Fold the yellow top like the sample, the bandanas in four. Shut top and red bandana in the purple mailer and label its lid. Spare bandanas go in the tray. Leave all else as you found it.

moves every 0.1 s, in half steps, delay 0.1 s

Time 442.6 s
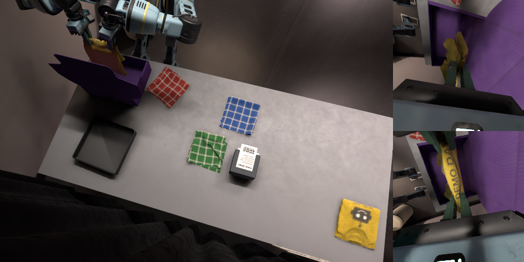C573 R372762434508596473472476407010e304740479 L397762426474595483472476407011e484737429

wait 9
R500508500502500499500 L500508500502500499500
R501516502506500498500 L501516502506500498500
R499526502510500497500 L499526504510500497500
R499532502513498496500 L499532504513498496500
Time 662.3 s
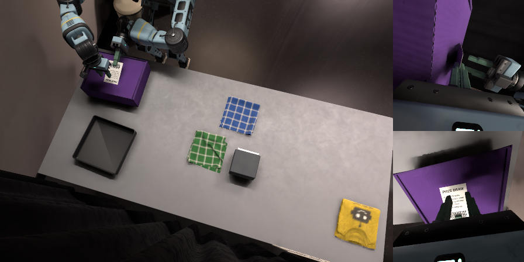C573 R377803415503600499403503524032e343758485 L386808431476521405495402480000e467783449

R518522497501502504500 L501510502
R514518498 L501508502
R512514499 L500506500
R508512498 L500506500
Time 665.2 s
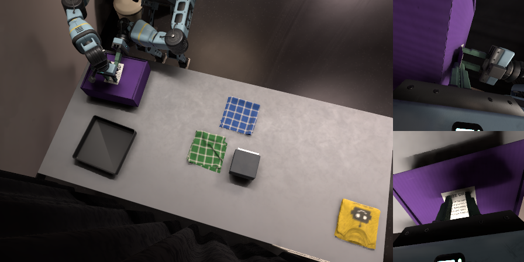C573 R381813414500600500403500526032e347763483 L386810431476521405494402480000e466785449

L500496500500500500511
R500504500 L500494500
R500504500502498499500 L501494502500500500504
L501494504
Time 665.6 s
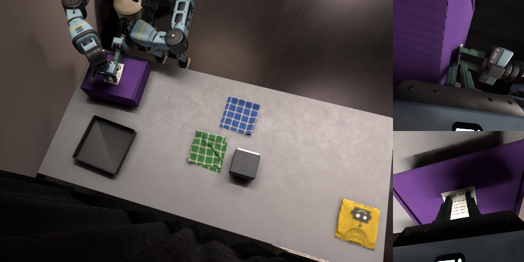C573 R381813414500600500403500526032e347763483 L386809431476521405494402480015e466785449

L501494504
hold
L501500502
hold
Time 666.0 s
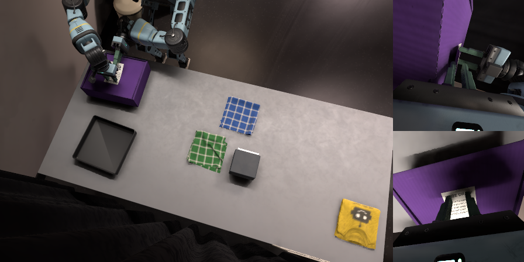C573 R381813414500600500403500525032e347763483 L386808431476521405494402480015e466784449

hold
L501500504502500499500
L503500510506500498500
L504500515508500498500
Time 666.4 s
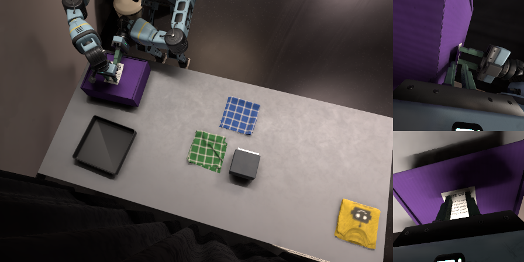C573 R381813414500600500403500525032e347763483 L387808432476522405494402479015e466784449

L506500521510500497500
L506500529514500498500
L509500531518500497500
L508496529519500495500
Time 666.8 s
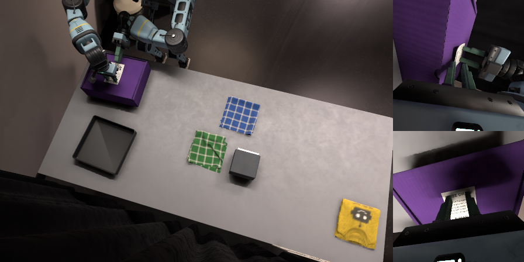C573 R381813414500600500403500525032e347763483 L388808438477531408492405470015e466785449

L508494523517500495500
L513492517515500496500e506490498
L520490511515500496503e515484496
L524486506515500496500e523472493
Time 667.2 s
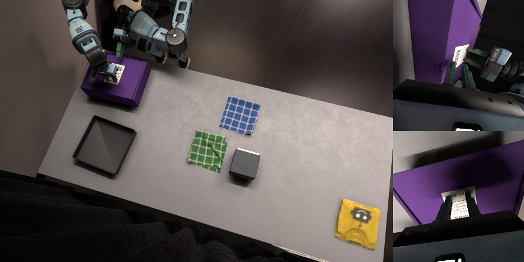C573 R381813414500600500403500525032e347763483 L391807442478543412489410459015e466785449

L527484501515500496500e527464494
L529482498513500496500e532456495
L528484496512500497500e532454497
L524488495510500497500e525462501
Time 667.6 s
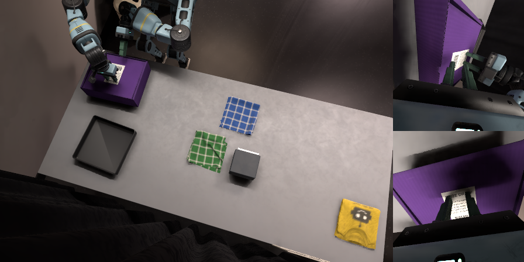C573 R381813414500600500403500525032e347763483 L397803443479552417486415449018e472777448

L515492496506500498500e519472501
L509494495
L504500499502500499500
hold
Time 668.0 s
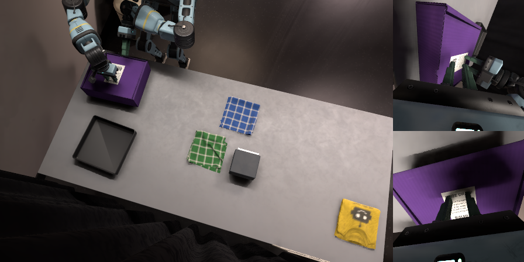C573 R381813414500600500403500525032e347763483 L400802442480556419485417446018e477771448

hold
L499500498
hold
L498500499
hold
L499500498
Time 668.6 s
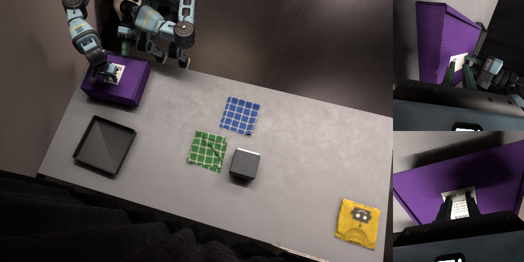C573 R381813414500600500403500525032e347763483 L399802442480556420485417446018e477771448

hold
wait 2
R500510500 L518498491510502499504e532482501
R501514502 L536494481518502499507e561468503
L543492477523504500500e573478506
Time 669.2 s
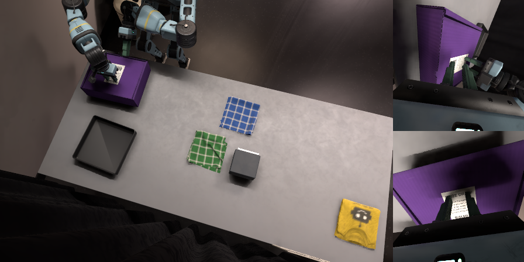C573 R381813414500600500403500525032e347763483 L402801441479560422485420442025e479770448

L542494478525504499503e573490508
R500506500 L542494478525504499500e565500511
R501498504 L542492478523504500504e564498513
R505492519 L542496480525504499500e558508513
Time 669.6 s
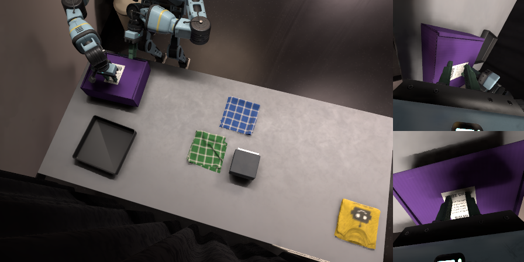C573 R381813414500600500403500525032e347763483 L411800436478572435483431430032e495766449

R510488535 L540490480523504500503e552502514
R510496543 L543494482523504500500e551500517
R510502541 L542490480523502500503e551498517
R508512527 L542492478523502500500
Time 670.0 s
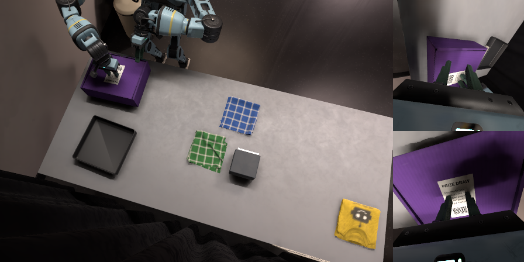C573 R383811421500600500403500525032e341761485 L420798432476583449481444419038e507767452

R501518510 L542496478525504499504
R500514500 L543494477524504497500
R500512500 L542494480522504498503
L540494480523504500500
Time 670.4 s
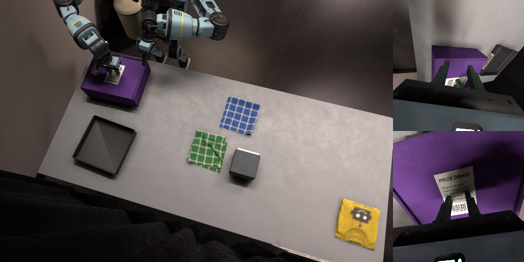C573 R383813424500600500403500525032e337761486 L430796427476590465478460411045e515768456

L540494478521502500500
L525496487513502501500
hold
hold
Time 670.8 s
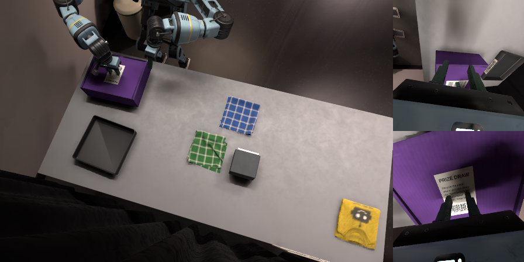C573 R383813424500600500403500525032e337761486 L436795424475594477476471407045e519769458

L499500498499500498500
L499500498
hold
hold
R499508498
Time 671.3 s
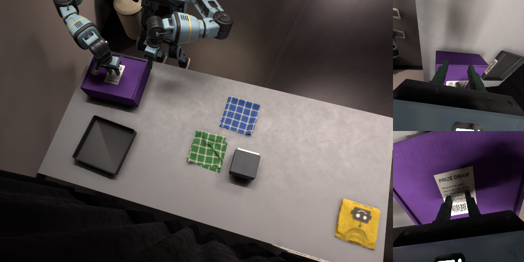C573 R383813424500600500403500525032e337761486 L436795424476594477476471407045e519769458

R501504502
R502498516
R508494535
R510498543
R511506540
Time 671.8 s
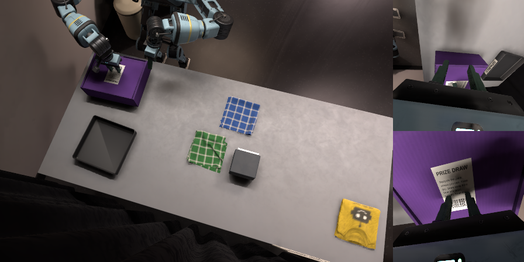C573 R384813429500600500403500525032e335761486 L436795424476594477476471407045e519769458

R507512523501500498500
R502514508
R501516502
R501520502
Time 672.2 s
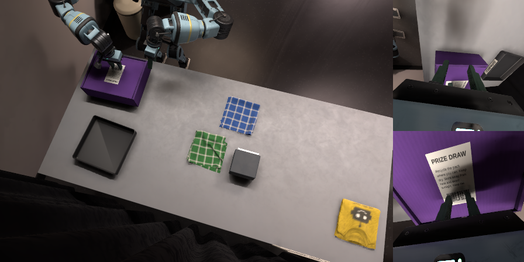C573 R386813433501600500403501525032e331761488 L436795424476594476476471408045e519769458

hold
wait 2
R501512502 L499502498500500500481
R501506502 L499500498500500500497
R501494502
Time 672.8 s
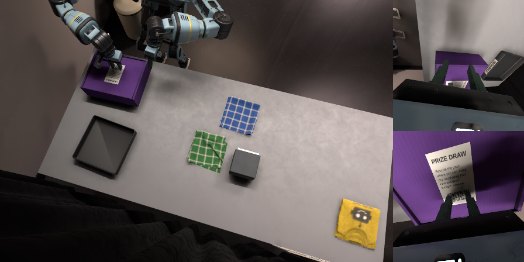C573 R386814433500600499403500525032e331760488 L436796424476594476476471408039e519769458

R501482502502498499503 L500500500502500499506
R498472501500490500503 L498500501
R498472501498480499500 L496500501504500499500
R496476499498472499500 L493500504504500499500
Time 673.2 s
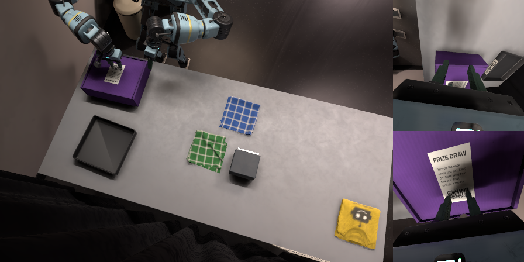C573 R386810433500600500402500522035e332759488 L436796424476594477476471407045e519769457

R494478500498468499500 L489502505506500498500
R494480502497468497500 L486502508506500500500
R492482502497468497504 L484502509506500500500
R492484502498468499500 L484500509504500499500
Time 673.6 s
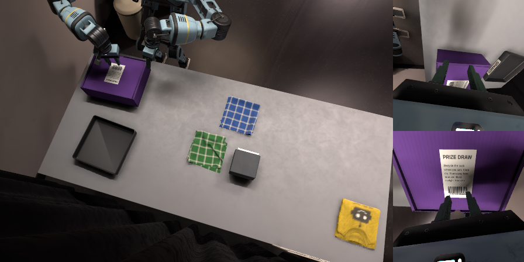C573 R385805433502600498400502500035e330758489 L434796425476595481476475406045e516768456

R494486502498468499500 L484500509504500499500
R498488501498468499500 L484502509506500498500
R498492501498468499503 L484502509506500500500
R498492501498468499500 L484502509506500500500
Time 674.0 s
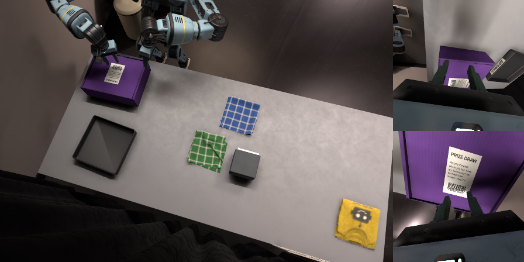C573 R383802434504600497403503475039e328757490 L430796427477596485475479405045e513768455

R501492502496468499500 L484500509506500498503
R501492504496468499500 L484500509508500498500e484492494
R502494506498468499500 L483502507508500500500e486492496
R502494508497468497500 L483502507506502500500
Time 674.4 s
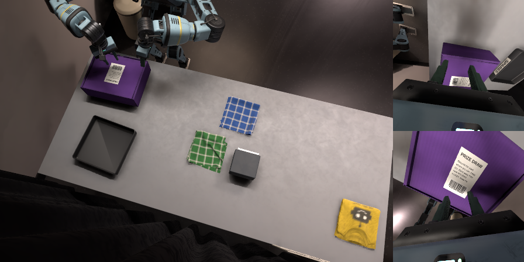C573 R383800434506600495412503453042e326757490 L427796429478597489475484404048e509767453

R505494509497468497503 L484500509506502498500
R505494509498468499500 L484500509506500498500
R505496511498468499500 L484502509506500498500
R505496511498468499500e493496504 L484502509508500500500
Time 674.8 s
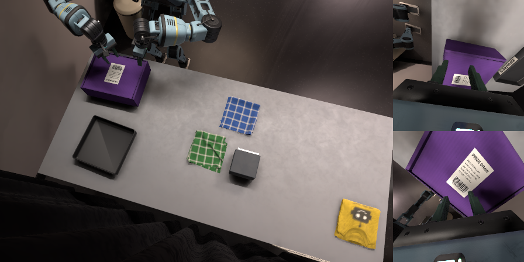C573 R384799436508600495426503433045e325758491 L423796431478597494475489404048e505767452

R506494513498468499503 L482502509508500500500
R508494514498468499500 L482502509506500498500
R510498514498468499500 L484502509506500498500
R510498514497468497500 L482500509506500500500
